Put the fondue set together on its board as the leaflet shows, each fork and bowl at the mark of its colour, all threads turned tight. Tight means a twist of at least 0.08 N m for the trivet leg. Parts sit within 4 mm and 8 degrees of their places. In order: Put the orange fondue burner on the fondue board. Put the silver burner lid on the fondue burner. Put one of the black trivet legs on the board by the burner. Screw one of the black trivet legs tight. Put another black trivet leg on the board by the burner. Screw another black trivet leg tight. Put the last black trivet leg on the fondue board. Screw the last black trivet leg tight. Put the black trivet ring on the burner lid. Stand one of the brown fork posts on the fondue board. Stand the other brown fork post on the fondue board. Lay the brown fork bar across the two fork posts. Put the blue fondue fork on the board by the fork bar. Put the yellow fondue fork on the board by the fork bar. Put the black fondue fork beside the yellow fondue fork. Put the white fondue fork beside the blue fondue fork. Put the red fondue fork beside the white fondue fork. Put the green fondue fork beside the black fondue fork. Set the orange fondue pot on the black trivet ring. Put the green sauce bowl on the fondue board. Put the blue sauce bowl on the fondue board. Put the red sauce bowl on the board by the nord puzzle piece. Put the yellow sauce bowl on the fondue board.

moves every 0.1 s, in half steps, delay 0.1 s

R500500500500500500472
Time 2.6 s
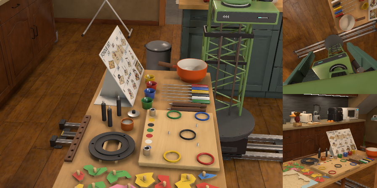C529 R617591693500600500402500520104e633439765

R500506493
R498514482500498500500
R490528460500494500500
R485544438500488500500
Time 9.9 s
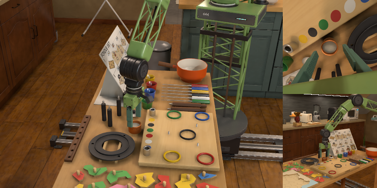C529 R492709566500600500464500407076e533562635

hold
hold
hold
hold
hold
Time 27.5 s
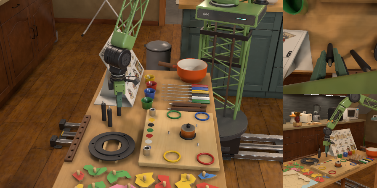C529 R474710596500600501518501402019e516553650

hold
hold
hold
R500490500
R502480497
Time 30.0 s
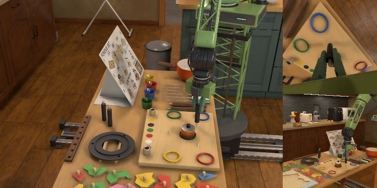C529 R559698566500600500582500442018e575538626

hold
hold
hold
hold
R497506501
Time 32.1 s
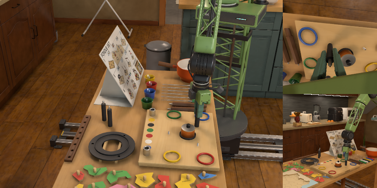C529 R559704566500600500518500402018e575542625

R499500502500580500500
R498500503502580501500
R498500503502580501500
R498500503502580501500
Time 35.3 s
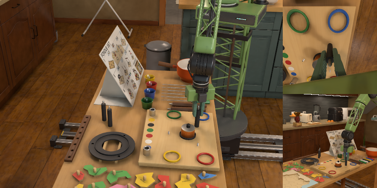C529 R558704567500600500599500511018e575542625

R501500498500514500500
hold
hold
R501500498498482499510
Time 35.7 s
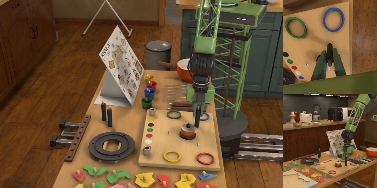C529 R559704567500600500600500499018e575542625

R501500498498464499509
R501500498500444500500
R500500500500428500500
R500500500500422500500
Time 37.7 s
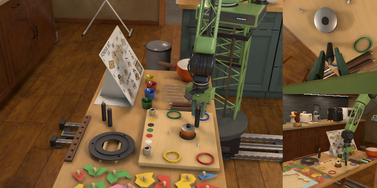C529 R559704566500600500408500540028e575542624

R500498500500418500500
R500500500500420500500
R500500500500420500500
R500500500500420500500
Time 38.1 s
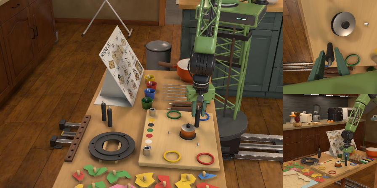C529 R559704567500600500402500480028e575542624

R500500500500422500500
R500500500500422500500
R500500500500420500500
R500500500500420500500
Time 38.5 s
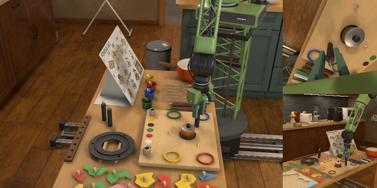C529 R559704566500600500431500428028e575542624

R500500500500422500500
R500500500500422500500
R500500500500420500500
R500500500500424500500
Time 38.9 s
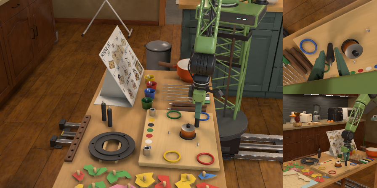C529 R559704566500600500484500401028e575542624

R500500500500434500500
R500500500500456500485
R500500500500496500500
R500500500500534500500
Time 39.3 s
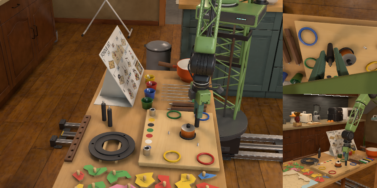C529 R559704566500600500524500403020e575542624

R499500502500560500500
R499500502500574500500
R499500502500580500491
R501500503500582500500
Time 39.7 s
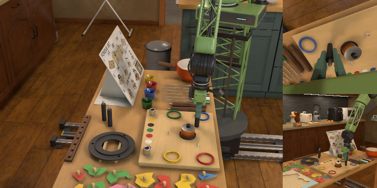C529 R559704566500600500478500402019e575542624

R501500503500582500500
R501500503500580500500
R501500503500580500500
R501500503500582500500
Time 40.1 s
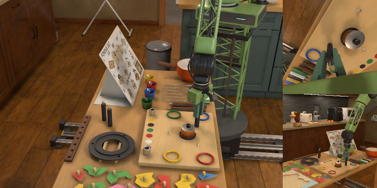C529 R559704566500600500427500432019e575542624

R500498504500582500500
R500498504500580500500
R500498504500582500500
R501498503500584500500
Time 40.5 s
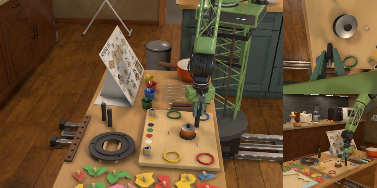C529 R559704566500600500401500486019e575542624

R502498504500584500500
R502498504500584500500
R502498504500584500500
R502498504500584500500
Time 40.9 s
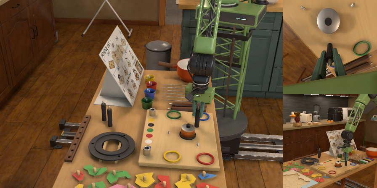C529 R558704566500600500411500546019e575542624

R502498504500582500500
R502498504500580500500
R502498504500580500500
R502498504500582500500
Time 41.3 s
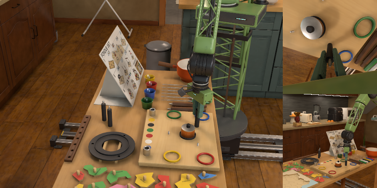C529 R558704566500600500454500589019e575542624

R502498504500582500500
R503498502500580500500
R503498502500580500500
R503498502500582500500
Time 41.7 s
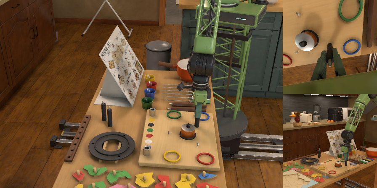C529 R558704566500600500512500599019e575542625

R502498501500582500500
R502498501500580500500
R502498501500580500500
R502498501500582500500
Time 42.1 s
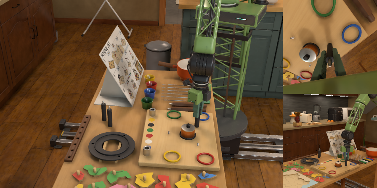C529 R558704566500600500566500575019e575542625

R502498501500582500500
R503498499500580500500
R503498499500574500500
R502498501500564500500
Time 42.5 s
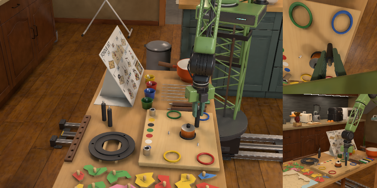C529 R559704566500600500597500524019e575542624

R502498501500542500500
hold
R502498501500504500500
hold
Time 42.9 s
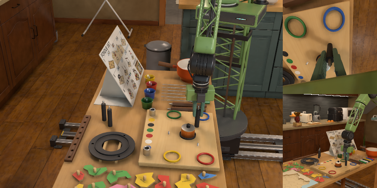C529 R559704566500600500600500500019e575542625

R500498500500500500510
R500498500500488500509
R502498501500472500500
R502500501500452500500
R500500500500432500500
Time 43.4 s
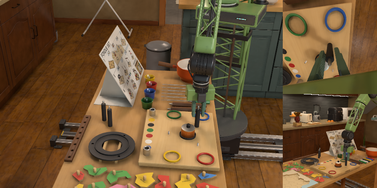C529 R559704567500600500600500510028e575542625

R500500500500422500500
R500500500500422500500
R500500500500422500500
R500500500500420500500
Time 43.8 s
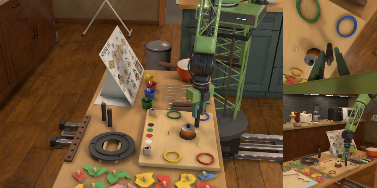C529 R559704567500600499580500560028e575542625

R500500500500420500500
R500500500500422500500
R500500500500422500500
R500500500500420500500
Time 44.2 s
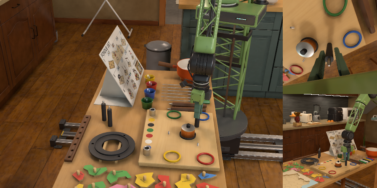C529 R559704567500600499532500595028e575542625

R500500500500420500500
R500500500500422500500
R500500500500422500500
R500500500502420501500
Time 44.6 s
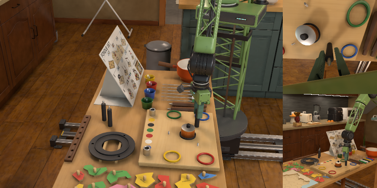C529 R559704567500600500472500596028e575542625

R500500500502420501500
R500500500500422500500
R500500500498422499500
R500500500500420500500
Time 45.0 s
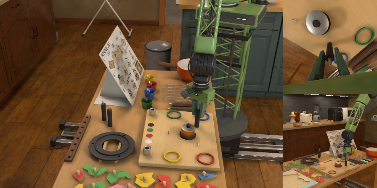C529 R559704567500600500423500563028e575542624

R500500500500418500500
R500500500500418500500
R498500499500420500500
R500500500500420500500
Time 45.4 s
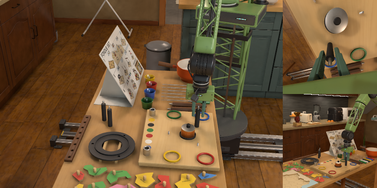C529 R559704567500600500400500507028e575542625

R500500500500420500500
R500498500500422500500
R500500500500422500500
R500500500500420500500
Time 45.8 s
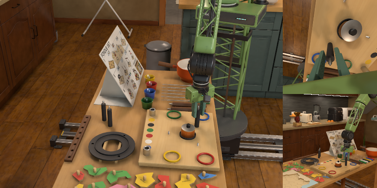C529 R559704567500600500414500449028e575542625

R500500500500420500500
R500500500500422500500
R500500500500422500500
R500500500500420500500
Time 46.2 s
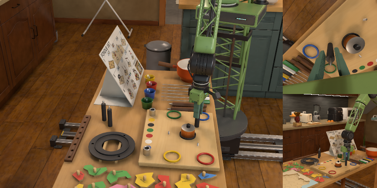C529 R559704567500600500458500409028e575542625

R500500500500422500500
R500500500500430500500
R500500500500446500485
R500500500500484500500
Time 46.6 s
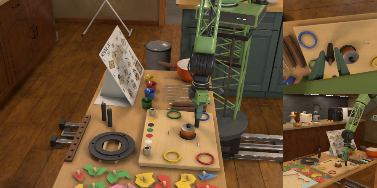C529 R559704567500600500514500401028e575542625

R500500500500524500500
R499500502500554500500
R499500502500572500500
R499500502500580500500
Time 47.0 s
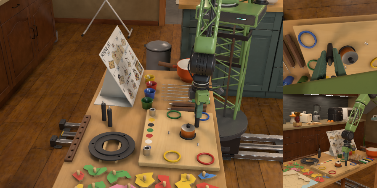C529 R559704566500600500504500400019e575542624

R499500502500582500492
R499500502500580500500
R501500503500580500500
R501500503500582500500
